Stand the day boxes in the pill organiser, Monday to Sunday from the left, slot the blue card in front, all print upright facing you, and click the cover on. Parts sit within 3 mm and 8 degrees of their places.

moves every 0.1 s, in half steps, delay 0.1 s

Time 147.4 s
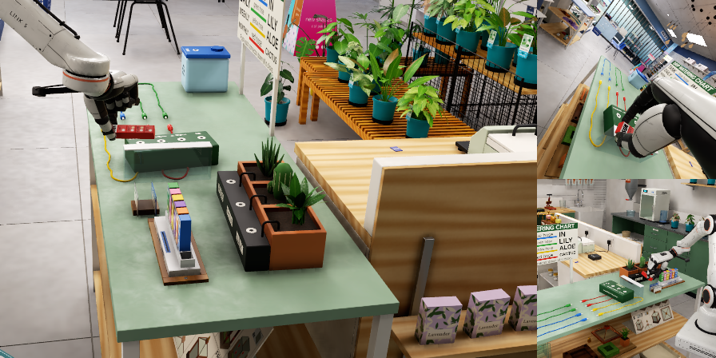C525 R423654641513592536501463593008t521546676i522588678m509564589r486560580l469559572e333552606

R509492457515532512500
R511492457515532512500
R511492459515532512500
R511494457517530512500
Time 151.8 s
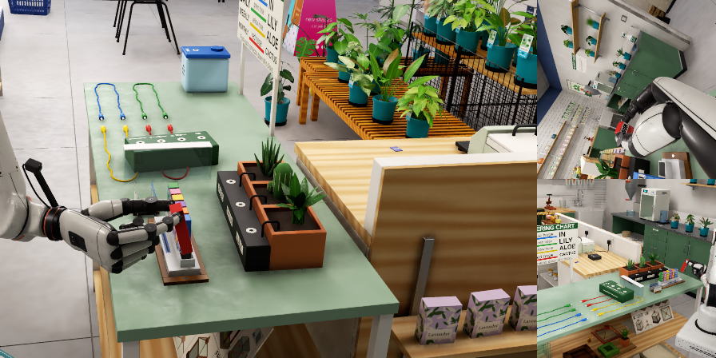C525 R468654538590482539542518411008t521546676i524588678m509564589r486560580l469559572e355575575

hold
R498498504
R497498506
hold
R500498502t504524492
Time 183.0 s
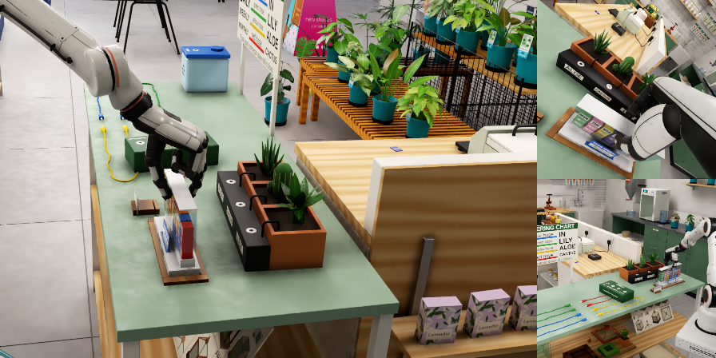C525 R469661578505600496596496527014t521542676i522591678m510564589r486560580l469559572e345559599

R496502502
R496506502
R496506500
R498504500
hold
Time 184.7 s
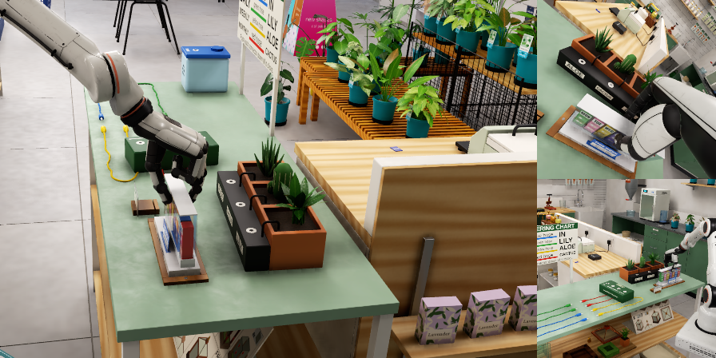C525 R469664578505600496596496527014t521542676i522591678m510564589r486560580l469559572e346559599

R498502498502500500500
R498502496504500500500
R500500496504500500500
R498500496504500500500
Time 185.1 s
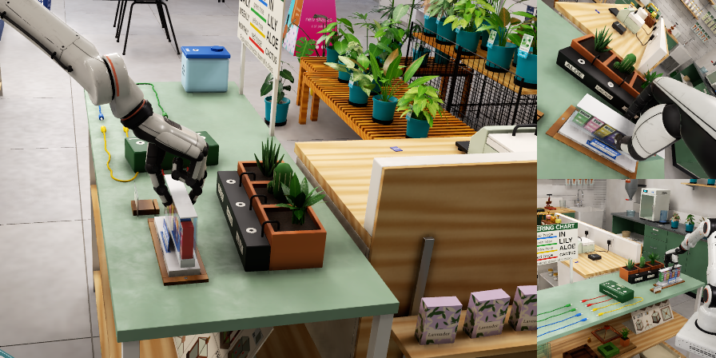C525 R470664578505600497596496527014t521542676i522591678m510564589r486560580l469559572e346560598

R498502498504500500500
R498502498504500500500
R498500498
R498498498502500500500
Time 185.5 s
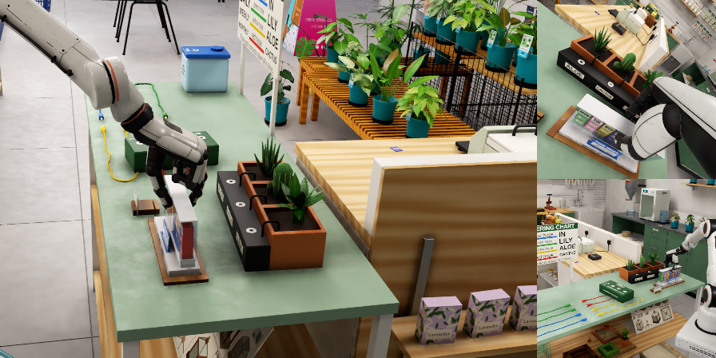C525 R470665577504600500596496527014t521542676i522591678m510564589r486560580l469559572e347561597

hold
hold
hold
R498502502
R498506502
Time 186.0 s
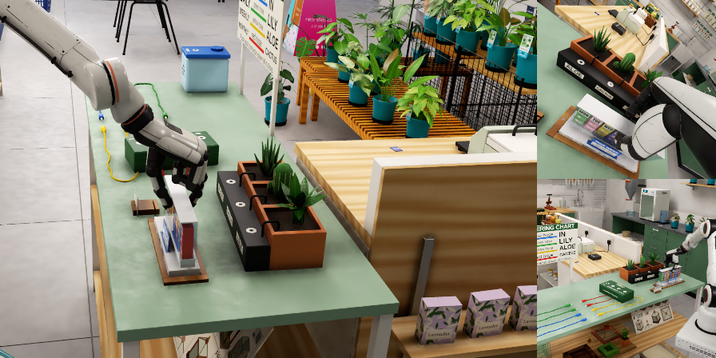C525 R470665577504600501596496527014t521542676i522591678m510564589r486560580l469559572e348561596

R498508502
R498506502
R498506502
R498506500
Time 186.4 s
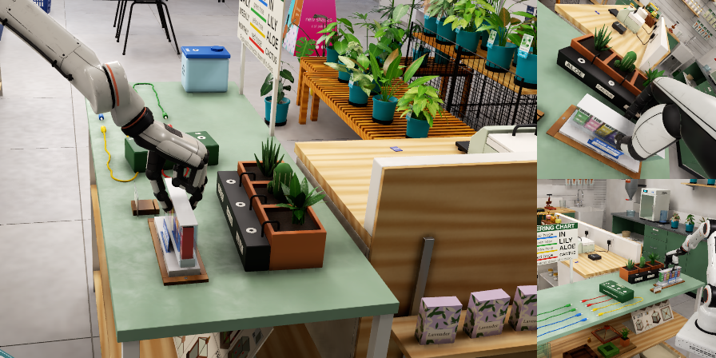C525 R470667577504600501596496527014t521542676i522591678m510564589r486560580l469559572e348562596

R498504500
R498506502
R498506502
hold
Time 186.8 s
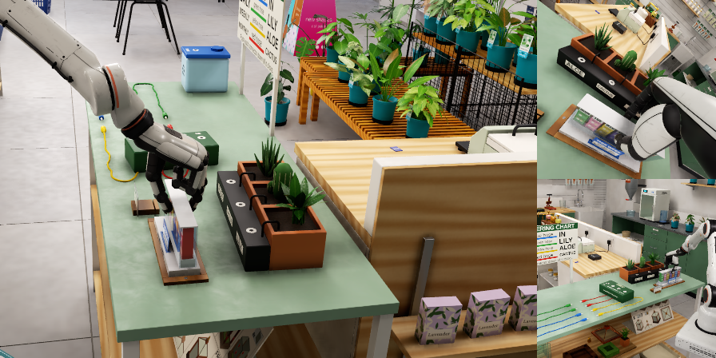C525 R470668577504600501596496527014t521542676i522591678m510564589r486560580l469559572e349562596

hold
R498502502
R498496502
R498494502
hold
R498494500
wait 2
R498494502
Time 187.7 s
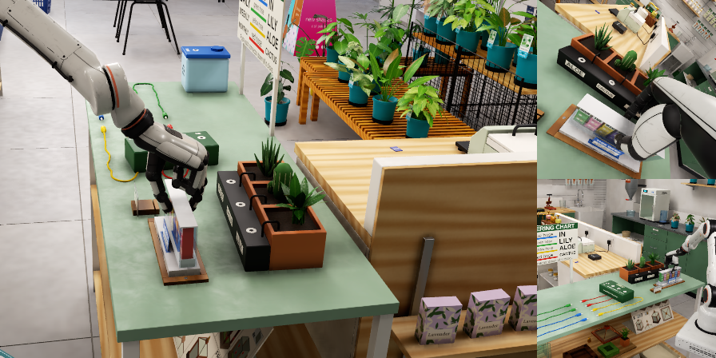C525 R470668577504600501596496527014t521542676i522591678m510564589r486560580l469559572e349562596

Rt502519495i502481494
R498496502t501506499i501493499
Rt500499500i500501500
Rt500499500
Rt500498500i500502500
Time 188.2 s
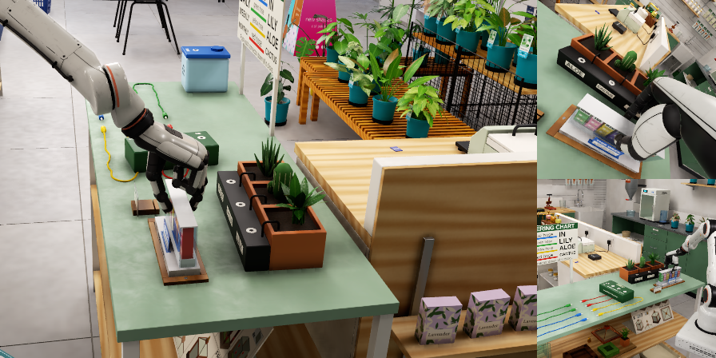C525 R470668577504600501596496527016t521541676i522592678m510564589r486560580l469559572e349562596

Rt500498500i500502500
Rt500494500i500505500m500499502r500499502l500499502
Rt500490500i500510500m500499508r500496504
Rm499499508r500498508l501497507
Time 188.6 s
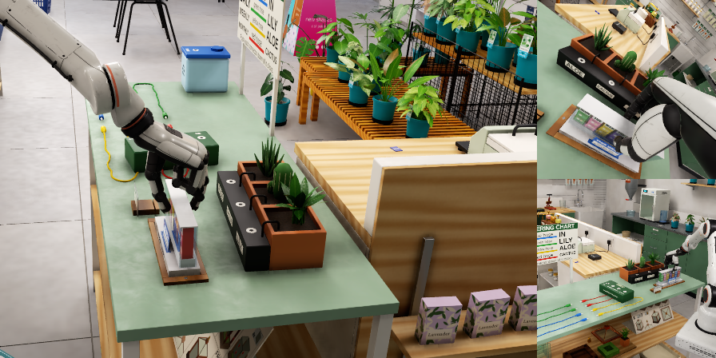C525 R470667577504600501596496527023t521536676i522597678m510563590r486559581l469559573e348562596

Rm499500509r500499506l501498504
Rm499500508r500500505l501498508
R498494500m500499507r500500503
R498472500m500500503r500500503l501499505
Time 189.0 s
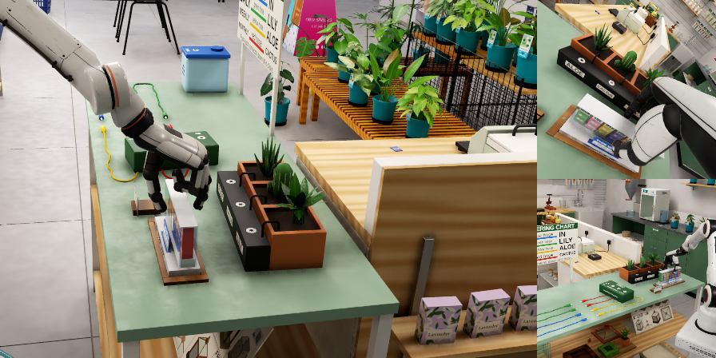C525 R470667577504600501596496527033t521529676i522605678m509562603r486557589l470556582e348562596

R496444500m500500502r500500503
R486422498r500500503l500500502
R472412495r500500503l500500501
R453410488
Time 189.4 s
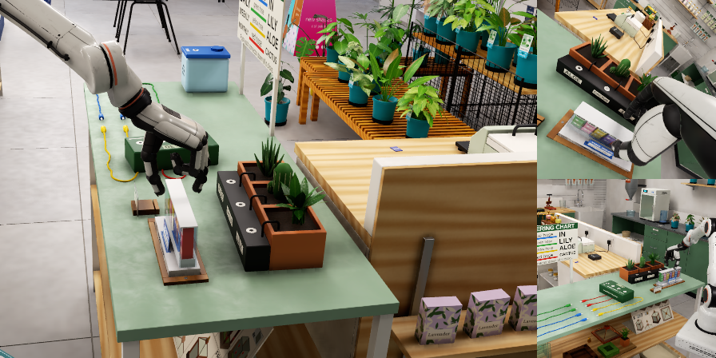C525 R467652576505600501596495527033t521529676i522605678m509562605r486557593l470555584e342558598

R435418484
R430430482
R434442482
R445458485
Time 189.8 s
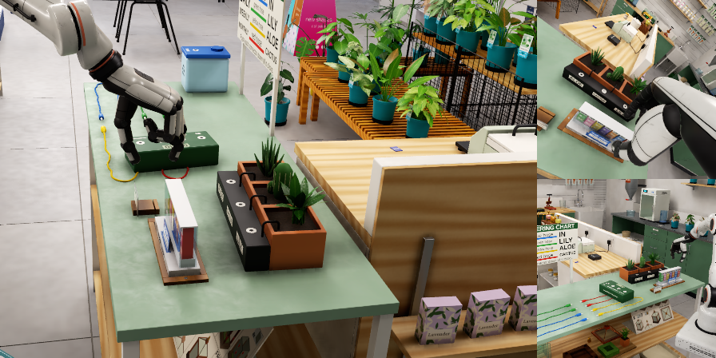C525 R455638573506600501596494526033t521529676i522605678m509562605r486557594l470555585e331552601

R459470491
R478484495
R492494499
hold
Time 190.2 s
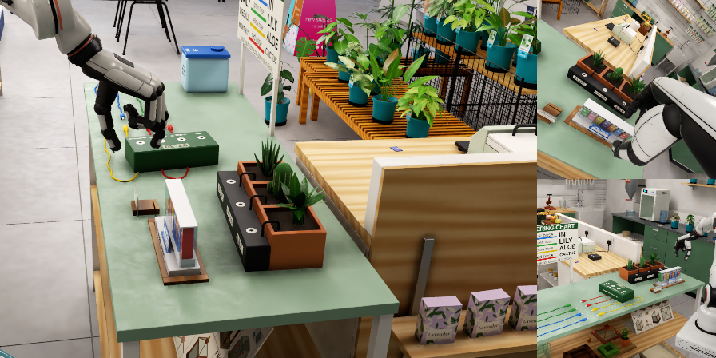C525 R448632571505600501596495526033t521529676i522605678m509562605r486557594l470555585e324550603

hold
hold
hold
hold
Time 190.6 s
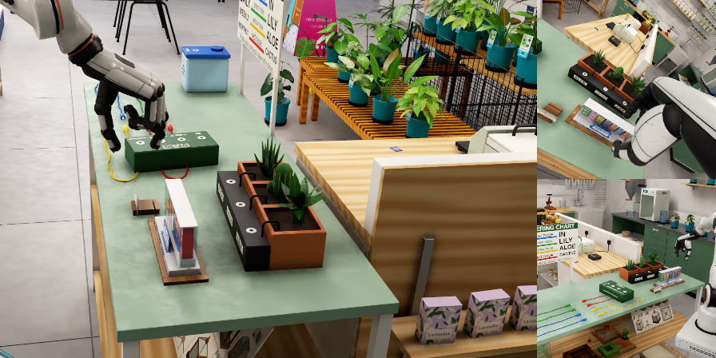C525 R448633571504600501596496527033t521529676i522605678m509562605r486557594l470555585e324550602

hold
hold
hold
hold
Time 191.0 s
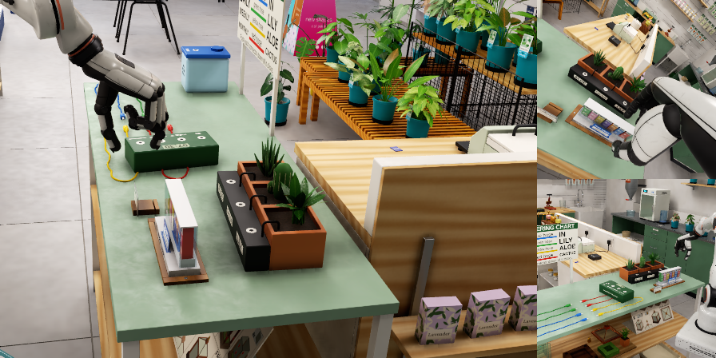C525 R448633571504600501596496527033t521529676i522605678m509562605r486557594l470555585e324550602

done
